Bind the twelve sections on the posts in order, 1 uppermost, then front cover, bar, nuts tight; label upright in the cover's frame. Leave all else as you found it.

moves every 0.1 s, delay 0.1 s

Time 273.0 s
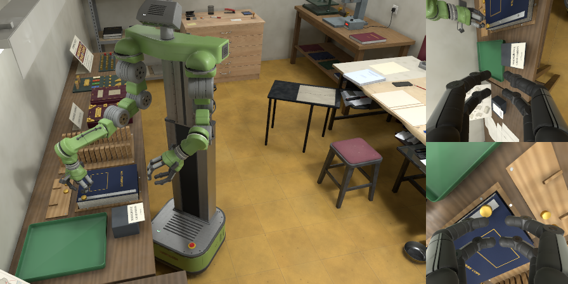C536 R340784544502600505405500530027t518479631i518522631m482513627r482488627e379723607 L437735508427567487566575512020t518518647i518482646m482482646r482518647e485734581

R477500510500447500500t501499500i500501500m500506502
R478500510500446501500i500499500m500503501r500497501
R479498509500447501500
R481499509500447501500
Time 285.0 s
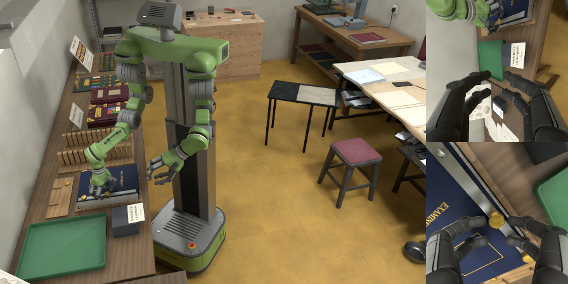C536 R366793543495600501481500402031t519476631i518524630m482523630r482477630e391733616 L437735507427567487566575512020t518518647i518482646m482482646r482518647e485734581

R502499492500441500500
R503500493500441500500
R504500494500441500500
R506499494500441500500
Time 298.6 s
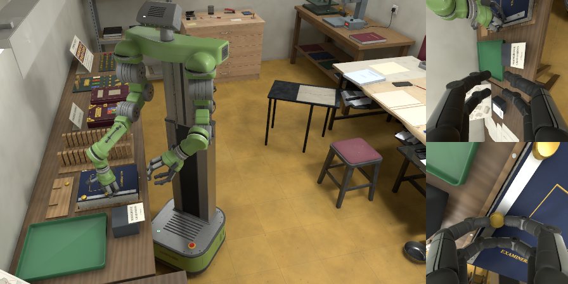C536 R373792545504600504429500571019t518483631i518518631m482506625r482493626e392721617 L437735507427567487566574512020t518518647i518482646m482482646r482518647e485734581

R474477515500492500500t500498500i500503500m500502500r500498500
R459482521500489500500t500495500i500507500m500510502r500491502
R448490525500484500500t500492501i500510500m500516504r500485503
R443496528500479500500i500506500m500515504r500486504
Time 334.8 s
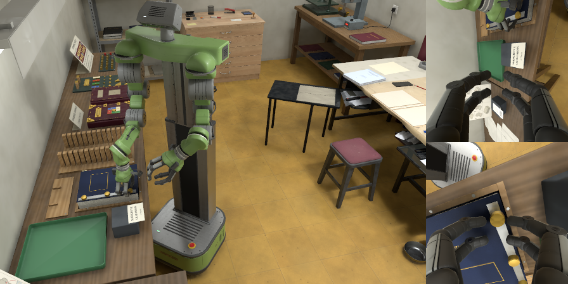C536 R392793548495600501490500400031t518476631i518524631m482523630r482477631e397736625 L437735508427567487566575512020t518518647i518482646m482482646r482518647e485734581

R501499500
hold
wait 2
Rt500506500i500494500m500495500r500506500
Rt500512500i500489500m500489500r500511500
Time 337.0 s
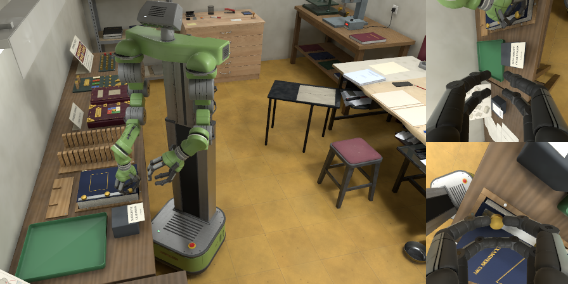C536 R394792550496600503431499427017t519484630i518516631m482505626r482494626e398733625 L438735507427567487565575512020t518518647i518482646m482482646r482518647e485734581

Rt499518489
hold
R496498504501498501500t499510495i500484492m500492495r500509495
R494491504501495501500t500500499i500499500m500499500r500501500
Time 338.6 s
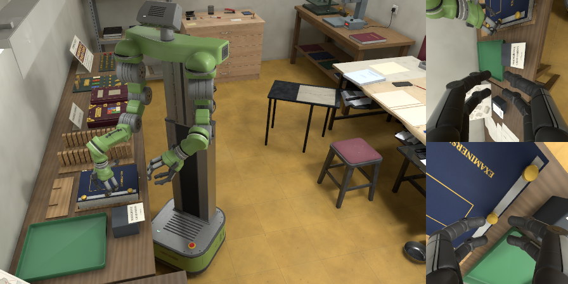C536 R371784539498600496584499446033t518475631i518525631m482524631r482476631e392737615 L437735508427567487566575512020t518518647i518482646m482482646r482518647e485734581

R481499494500447501500
R482499495500446501500
R482499496500447500500
R482500497499447500500
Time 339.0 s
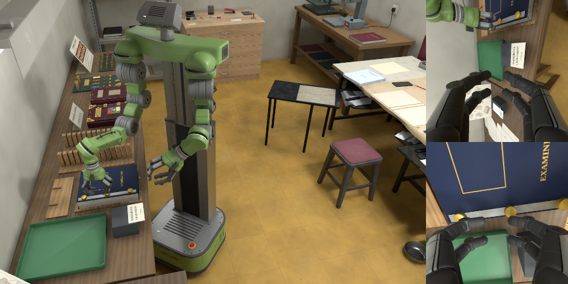C536 R363784536501600495598500519033t518475631i518525631m482525631r482476631e388739611 L437735507427567487566575512020t518518647i518482646m482482646r482518647e485734581

R482501498499447500500
R481503500500447501500
R482504500500449501500
R482506501500454501500
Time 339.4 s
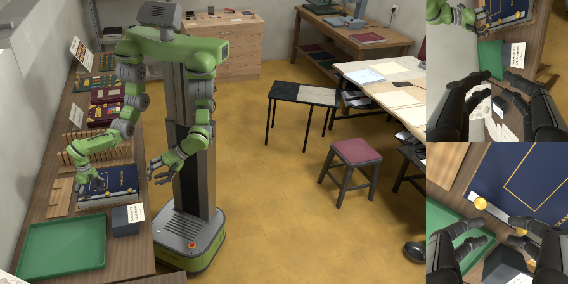C536 R355785536504600497558499582033t518475631i518525631m482525631r482476631e383740606 L437735508427567487566575512020t518518647i518482646m482482646r482518647e485734581

R485506501499462500500
R488505502499470500500
R493506502499481500500
R497511502500492501500
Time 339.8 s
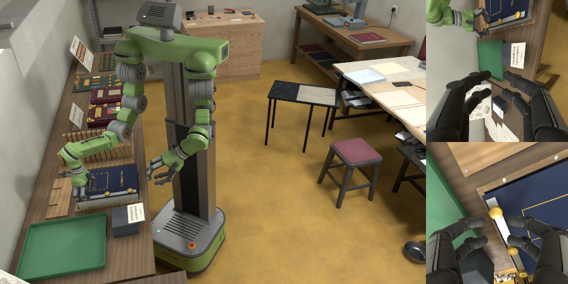C536 R349787536506600499510500599033t518475631i518525631m482525631r482476631e380741603 L437735508427567487566574512020t518518647i518482646m482482646r482518647e485734581

R500512501
R501510501
R500506501
R500503501
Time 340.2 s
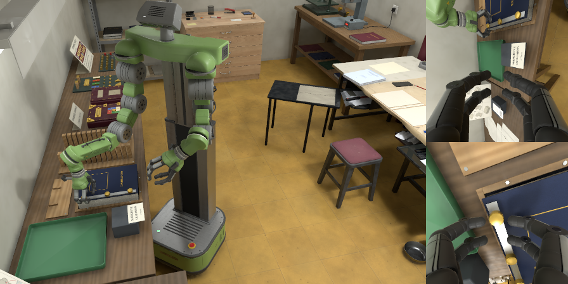C536 R348792536505600500507500600033t518475631i518525631m482525631r482476631e380743604 L437735508427567487566575512020t518518647i518482646m482482646r482518647e485734581

hold
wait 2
Rt500506500i500494500m500494500r500506500
Rt500512500i500489500m500489500r500512500
Rt500511500i500488500m500488500r500512500
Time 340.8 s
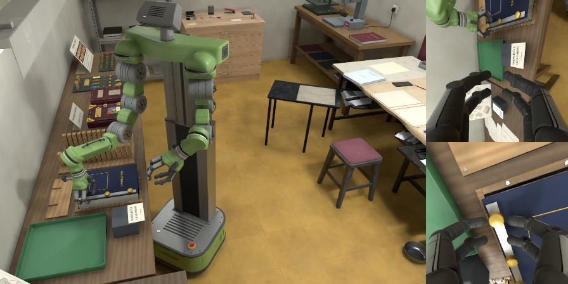C536 R348793536505600500507500600028t518478631i518522631m482522631r482478631e380744604 L437735508427567487566575512020t518518647i518482646m482482646r482518647e485734581

Rt501500500i500495500m500495500r500506500
Rt500495499i500500499m500495500r500504500
Rt500504495i500487493m500491495r500510494
Rt500514491i500478486m500481487r500519486
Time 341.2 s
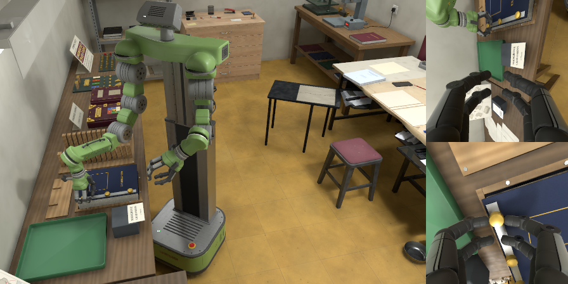C536 R349793536505600500507500600022t519480632i518518632m482514631r482487631e380744604 L437735508427567487566575512020t518518647i518482646m482482646r482518647e485734581

Rt500519488i500472480m500477481r500523481
R500499499500508500500t500517490i500473481m500482487r500517487
R499499496500524500500t500519489i500470480m500480487r500520487
R498499494500540500500
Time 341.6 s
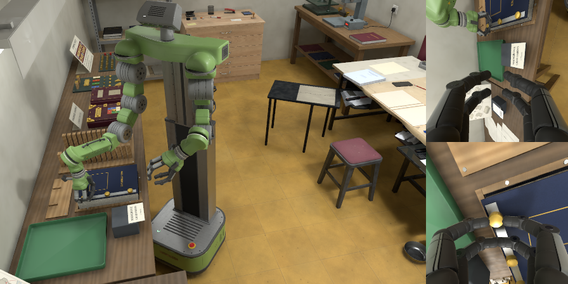C536 R348793536505600500511500599018t518482629i518516630m482506626r482495626e380743604 L437735508427567487566575512020t518518647i518482646m482482646r482518647e485734581

R497500494500551500500m500480486
R495500494500557500500t501518489i500471480m500481486r500519486
R493501495499559500500t501516490i500473482m500483488r500517488
R492501497499558500500t500515491i500475483m500485489r500515489
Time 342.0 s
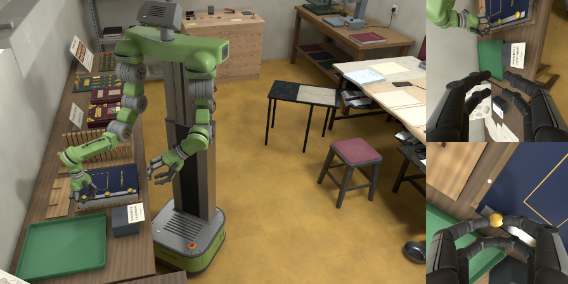C536 R347792533503600497571500570018t518482630i518516631m482506627r482495627e380741603 L437735508427567487566575512020t518518647i518482646m482482646r482518647e485734581

R491500499500558500500t499514492i500476485m500486491r500514491
R490501501500558499500r500513491
R490501503500559500500t500513493i500477486m500487492r500512492
R491501505500559500500t500512493i500478486m500488492
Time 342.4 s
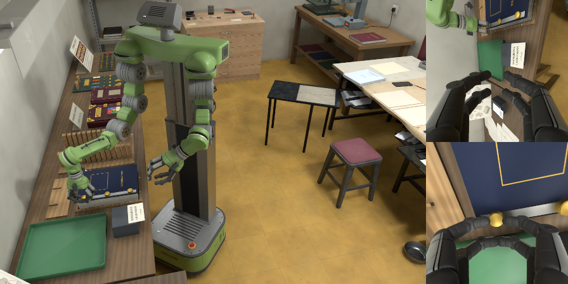C536 R343792531499600495599500484018t518483630i518516631m482506628r482495627e379738603 L437735508427567487566575512020t518518647i518482646m482482646r482518647e485734581

R492501507500559500500t500511494i500479487m500489493r500511493
R493501508500558500500i500480488m500490494r500510494
R495501510500559500500r500509494
R497501511500558500500t500510494m500491494
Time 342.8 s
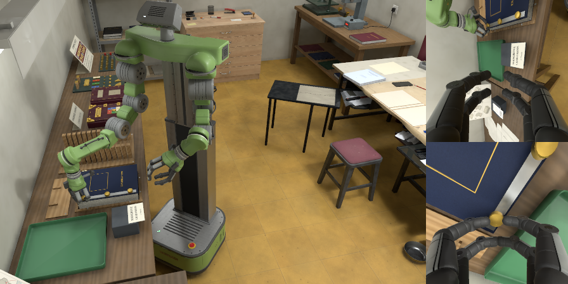C536 R340792533496600497562500421018t518482631i518516631m482506628r482495627e379736603 L437735507427567487566575512020t518518647i518482646m482482646r482518647e485734581

R498501511500558500500t500510495i500481489r500509495
R500501512500559500500r500508495
R502501512500559500500t501510495
R504501511500558500500
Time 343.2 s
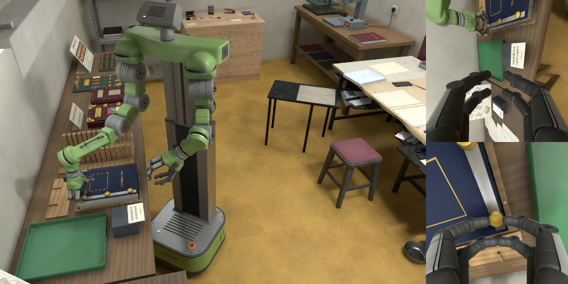C536 R339792537495600501472500404018t518482631i518516632m482506628r482495627e379732605 L437735508427567487566575512020t518518647i518482646m482482646r482518647e485734581

R506501510500559500500
R508501508500559500500
R510501506501559500500
R510501504501559499500t500510495i500482489m500492495
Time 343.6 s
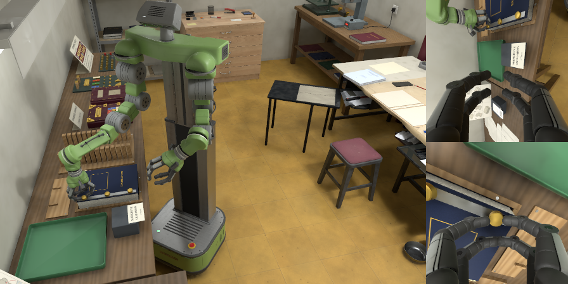C536 R342792540497600504410499457018t519482631i518516632m482506628r482495627e380728606 L437735508427567487566575512020t518518647i518482646m482482646r482518647e485734581

R511501502500559499500
R510501501500555500500
R509502500501548500500
R507502499501534500500
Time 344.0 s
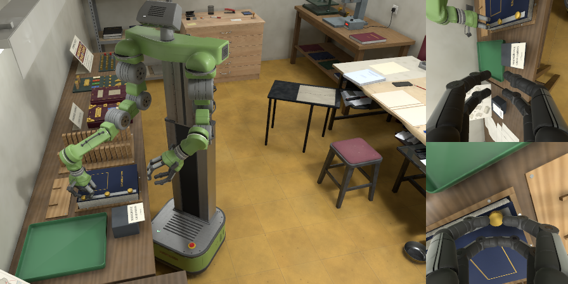C536 R345792540501600504404500528018t519482631i518516631m482506628r482495627e380725606 L437735508427567487566575512020t518518647i518482646m482482646r482518647e485734581

R504502500500517500500
Rt500511494i500481490m500491494r500509494
hold
hold
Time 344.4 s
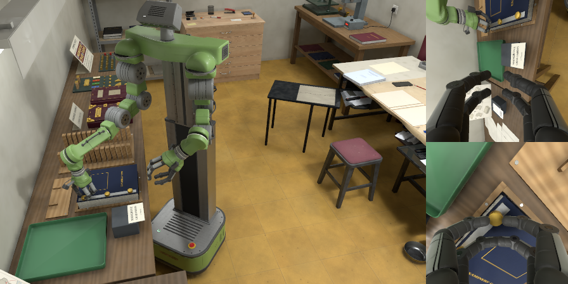C536 R346792540502600504417500556018t519482631i518516631m482506628r482495627e381723606 L437735508427567487566575512020t518518647i518482646m482482646r482518647e485734581

R502502501501499499500t500506497i500490495m500495497r500505497
R501502501501498499500t499500500i500499500m500499500r500501500
R501502501500495499500t500499500i500501500m500501500r500499500
R501502502500492500500t500498500i500502500m500501500r500498500
R499502502500483500500t500497500i500502500m500502499r500498499
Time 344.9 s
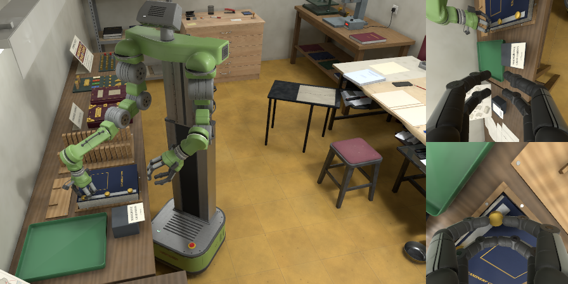C536 R346792540503600504415500552019t519481631i518517630m482508629r482494628e380723606 L437735508427567487566575512020t518518647i518482646m482482646r482518647e485734581

R497502502500474500500t500497500i500503501m500502500r500498500
R495500502500464500500t500493500i500509500m500513501r500487501
R494499502500456500500t500496500i500510500m500513502r500485502
R493499501500452500500t500499500i500506500m500511502r500487502
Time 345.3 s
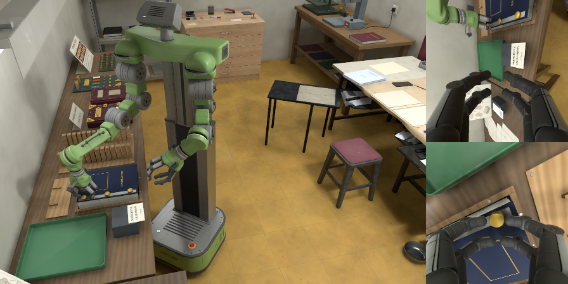C536 R344793541501600505401500513031t519476631i518523631m482515629r482487628e380725606 L437735508427567487566574512020t518518647i518482646m482482646r482518647e485734581

R493499500500452500500i500499500m500506501
R493499498500452500500r500497501
R494499497500453500500
R495500497500458500500
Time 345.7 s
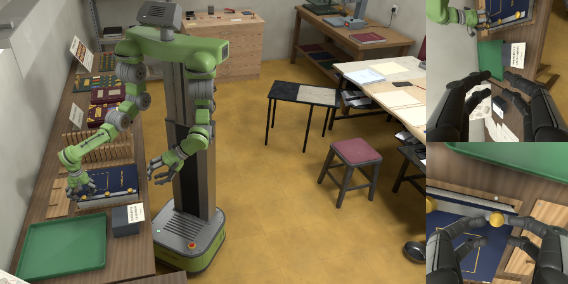C536 R341793540498600504415500447032t519476631i518524630m482523630r482477630e380727605 L437735508427567487566575512020t518518647i518482646m482482646r482518647e485734581

R497500497500465501500
R499499498499479501500
R500499500500492500500
Re499503500
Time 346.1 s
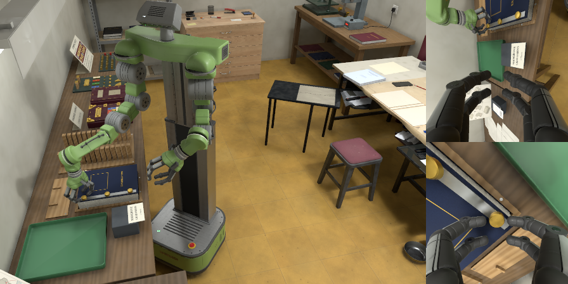C536 R340793539495600503444499417031t519476631i518524630m482523630r482477630e380729605 L437735508427567487566574512020t518518647i518482646m482482646r482518647e485734581

hold
hold
hold
R500499500
hold
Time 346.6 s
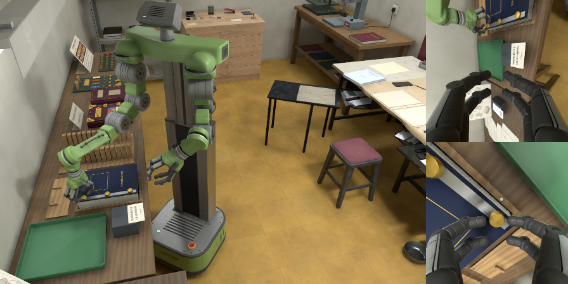C536 R340793539496600503444500417031t519476631i518524630m482523630r482477630e380730605 L437735508427567487566574512020t518518647i518482646m482482646r482518647e485734581

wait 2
Rt500506500i500495500m500495500r500505500
Rt500512500i500489500m500489500r500511500
Rt500512500i500488500m500488500r500512500
Rt500499499i500499499m500499499r500501499
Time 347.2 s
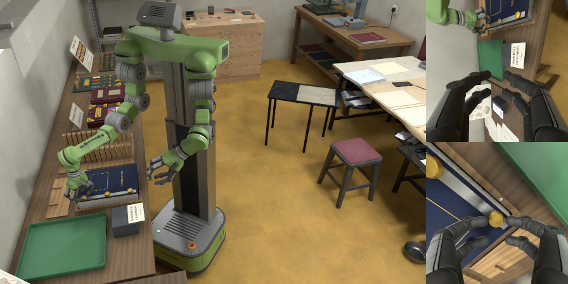C536 R340793539496600503444500417022t519481631i518520631m482519630r482481630e379730604 L437735508427567487566575512020t518518647i518482646m482482646r482518647e485734581

Rt500505494i500489492m500493494r500508494
Rt500512489i500479484m500484487r500516487
Rt500514491i500478485m500482487r500518487
Ri500479487m500489493r500511493
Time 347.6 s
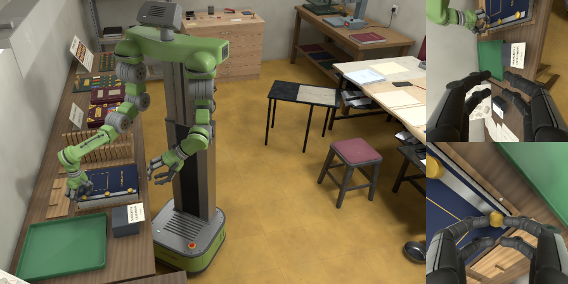C536 R340793538496600503444500417019t519482629i518517629m482507624r482493624e379729604 L437735507427567487566574512020t518518647i518482646m482482646r482518647e485734581

R501500502499506500500t499519490i500474485m500485492r500515492
R502500503499516500500t499520489i500473484m500484492
R503500504500527500500t499520488i500472482m500483490r500516490
R504501505501535500500
